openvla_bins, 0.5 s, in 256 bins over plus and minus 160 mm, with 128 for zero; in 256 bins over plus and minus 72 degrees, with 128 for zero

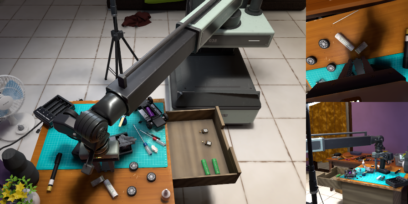R -159 221 816, -1 62 78, -100 4 -5, 33. Camera 1176, 0 -68 -74

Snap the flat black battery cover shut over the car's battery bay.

128 118 117 128 128 128 57
